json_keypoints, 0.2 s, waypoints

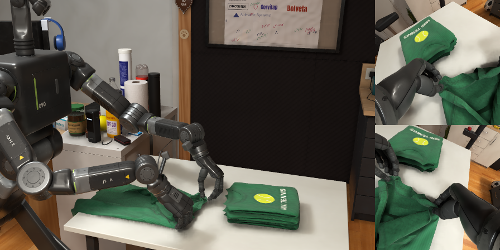R 598 -104 829, -13 32 -94, 99 -1 -14, 1, tips 14 36 125, 21 51 126, 2 52 127, -13 47 122, -27 49 109. L 634 69 829, -14 -24 -96, -99 0 14, 12, tips 15 -33 125, 21 -60 125, 4 -60 125, -13 -61 121, -27 -63 109. Base. Camera 982 -1191 1531, -30 90 -32, 95 32 0
{"right": {"points": [613.6, -142.5, 941.3, 588.0, -103.5, 830.2, 608.6, -103.7, 827.4], "thumb": [14.0, 35.8, 125.5], "index": [20.9, 50.8, 125.8], "middle": [2.2, 52.3, 126.9], "ring": [-12.9, 47.2, 121.5], "little": [-27.2, 49.0, 108.7]}, "left": {"points": [650.4, 98.3, 944.4, 618.4, 69.1, 831.4, 649.7, 69.0, 827.0], "thumb": [14.8, -33.2, 124.7], "index": [21.1, -59.6, 125.4], "middle": [4.0, -59.9, 125.3], "ring": [-12.8, -60.5, 121.4], "little": [-27.3, -62.5, 109.2]}, "base": [0.0, 0.0, 0.000]}

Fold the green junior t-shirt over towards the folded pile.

{"right": {"points": [613.6, -140.9, 941.8, 588.1, -103.4, 830.2, 608.6, -103.7, 827.3], "thumb": [19.5, 71.9, 108.5], "index": [18.7, 31.6, 117.4], "middle": [4.5, 40.6, 120.9], "ring": [-12.9, 47.1, 121.5], "little": [-27.0, 49.8, 108.7]}, "left": {"points": [649.1, 98.9, 944.7, 616.1, 68.3, 832.2, 649.8, 68.1, 827.5], "thumb": [14.6, -32.6, 124.8], "index": [21.1, -61.5, 125.4], "middle": [4.0, -61.7, 125.2], "ring": [-12.8, -61.9, 121.4], "little": [-27.3, -64.0, 109.2]}, "base": [0.3, 0.0, 0.000]}
